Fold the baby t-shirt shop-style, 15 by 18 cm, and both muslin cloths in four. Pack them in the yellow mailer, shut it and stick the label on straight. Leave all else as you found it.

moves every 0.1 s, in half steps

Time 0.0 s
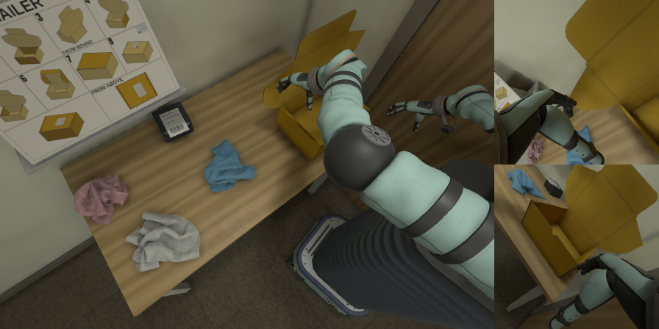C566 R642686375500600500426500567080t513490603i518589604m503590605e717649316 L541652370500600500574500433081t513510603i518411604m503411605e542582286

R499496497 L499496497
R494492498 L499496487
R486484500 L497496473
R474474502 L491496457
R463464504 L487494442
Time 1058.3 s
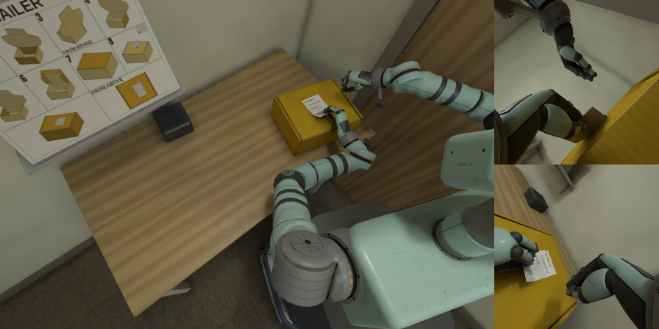C566 R594678403490597524421478557000t512535604i518542605m503542605e683645348 L580692387460553575523585452000t513464603i517456604m504455604e537676310

L499498497501502498500e496490509
L499496497500502500500e497490508
hold
hold
Ri500497499
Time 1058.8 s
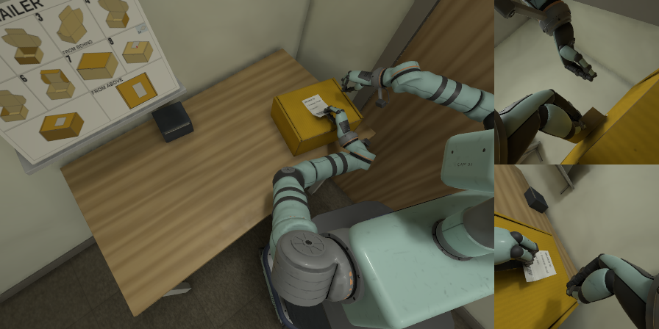C566 R594678403490597524421478557000t512535604i518542605m503542605e683645348 L580692387461553576523585452000t513464603i516456604m504455604e536674311

hold
hold
hold
L497496498500502500500
L495496497
L495496494500504500500e490492508
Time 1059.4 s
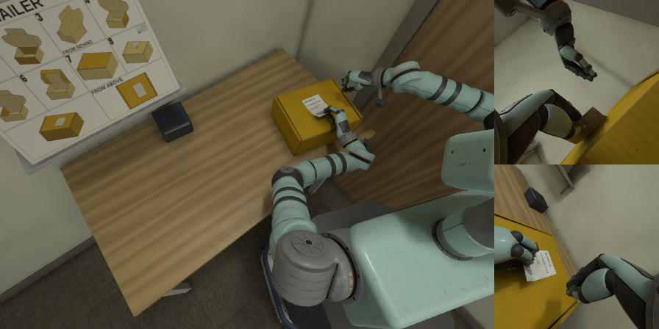C566 R594678403490597524421478557000t512535604i518542605m503542605e683645348 L580692387462553576522585452000t513464603i516456604m504455604e535674311

L493496495500504500500
L492496497500504500500
L495496497500504500500
L495496497503504499500
hold
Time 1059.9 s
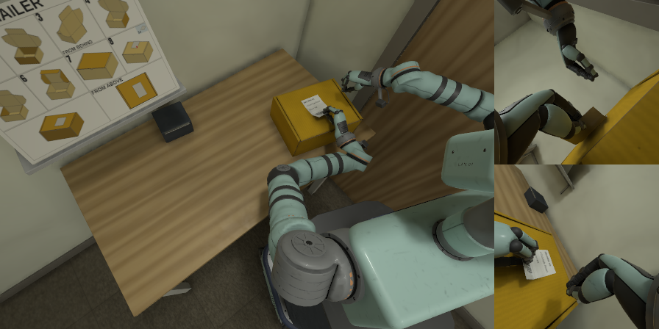C566 R594678403490597524421478557000t512535604i518542605m503542605e683645348 L579692387465553578520585451000t513464603i516456604m504455604e531673312

L497496498500500500500
hold
hold
Lt501485494
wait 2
L498496496t502488495i501509496
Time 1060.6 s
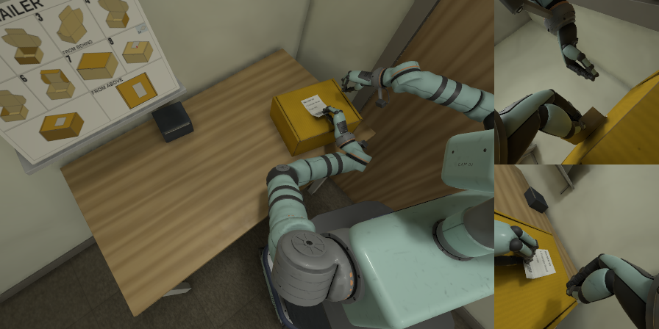C566 R594678403490597524421478557000t512535604i518542605m503542605e683645348 L579692387465553578520585451000t512464603i516456604m504455604e531673312

L498494496t501495498i501504498m500502499
L498492499t500501500i499500500m500499500
L499492497t500501500i499499500
L499494497t500502500i499498500m500498500
Lt500502500i500497500m500497500
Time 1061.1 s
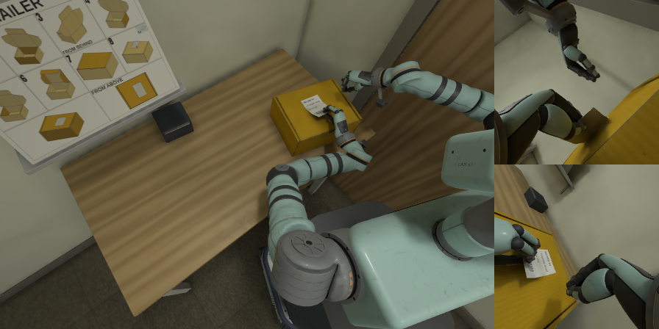C566 R594678403490597524421478557000t512535604i518542605m503542605e683645348 L579691387465553578520585451000t512466604i516455604m504454604e531673312

Lt500505500i500495500m500495500
Lt500509501i501494501m500494501
Lt500510501i501495501
L499496494t500509501i502496501m499497501
L501494488t501507500
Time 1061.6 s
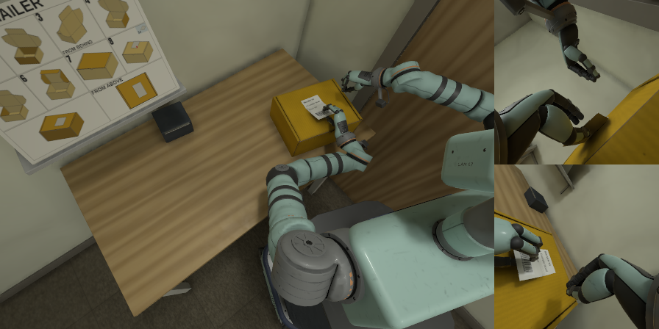C566 R594678403490597524421478557000t512535604i518542605m503542605e683645348 L579691386465553578520585451016t512476605i517447605m504448605e531673312

L504494483m499499500
L508492479m500499500
L507490476t500500499
L508492474t500499500
L506494477t500498500
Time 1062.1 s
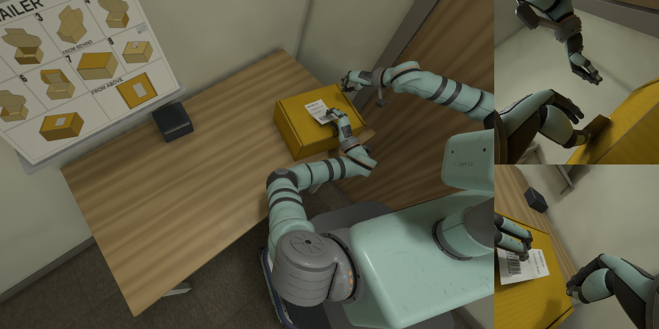C566 R594678403490597524421478557000t512535604i518542605m503542605e683645348 L581690381465553578520585451020t513479604i518447606m503447605e531675310

L505492482t500497500
L504494488
Lt499497500
Lt499497500
hold
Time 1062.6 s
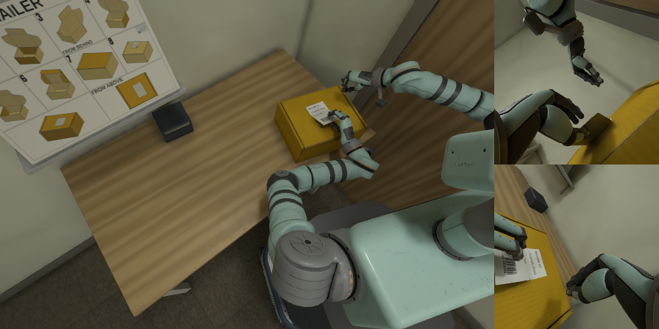C566 R594678403490597524421478557000t512535604i518542605m503542605e683645348 L582690379465553578520585451016t513475604i518447606m503447605e532677309

hold
hold
hold
hold
hold
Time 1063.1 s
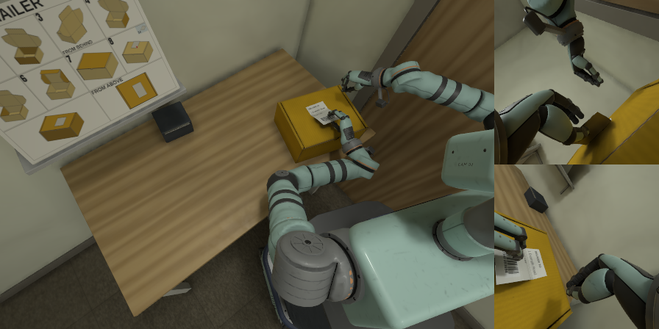C566 R594678403490597524421478557000t512535604i518542605m503542605e683645348 L582690379465553578520585451015t513474604i518447606m503447605e532677309

hold
R497498498497494501500
R494498501493488500500 Lt499500501
R492500504490482500500 Lt499501501
R487504505489478502500
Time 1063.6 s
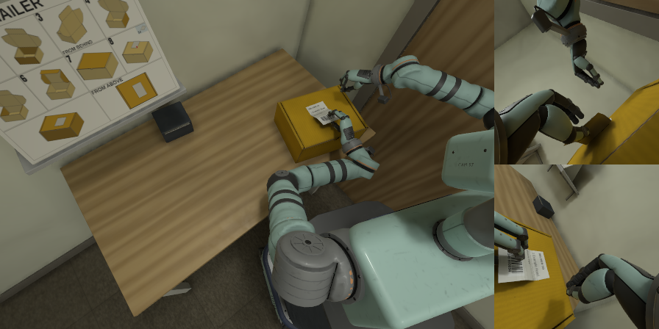C566 R592679404488598517415481550000t512535604i518542605m503542605e682643349 L582690379465553578520585451015t513475605i518447606m503447605e532676309

R482506502486476503500
R480510498486476503500
R478514497486476503500
R476514496486476503500 Lt500500499
R474518492487476501500
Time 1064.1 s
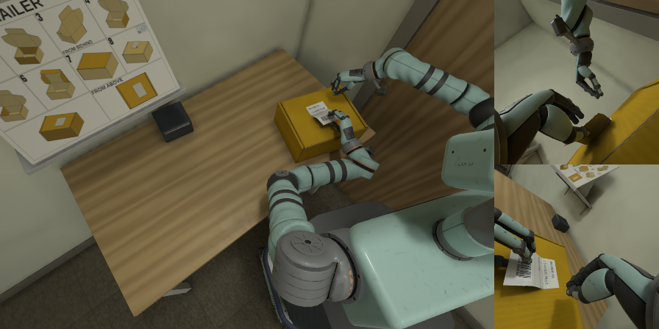C566 R586684403484599500406485531000t512535604i518542605m503542605e675645353 L582690379465553578520585451015t513475605i518447606m503447605e532677309

R471522489487476501500
R469526486486476503500
R465530483487478501500
R468532483490482500500
R474526485493486500500
